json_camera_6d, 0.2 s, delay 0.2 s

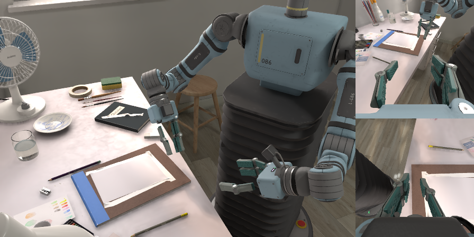R -13 94 1005, 30 95 -9, -86 23 -45, 26. L 148 150 813, -67 8 74, 65 -42 63, 80. Camera 1459, -1 -84 -55
{"right": {"position": [-0.013, 0.094, 1.005], "rotation": [0.411, -0.209, -0.887, -0.862, 0.227, -0.453], "gripper": 0.026}, "left": {"position": [0.148, 0.150, 0.813], "rotation": [-0.362, -0.904, -0.228, 0.649, -0.420, 0.635], "gripper": 0.080}}

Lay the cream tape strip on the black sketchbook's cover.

{"right": {"position": [-0.056, 0.051, 0.977], "rotation": [0.431, -0.308, -0.848, -0.885, 0.038, -0.463], "gripper": 0.063}, "left": {"position": [0.148, 0.150, 0.813], "rotation": [-0.362, -0.904, -0.228, 0.648, -0.420, 0.635], "gripper": 0.080}}
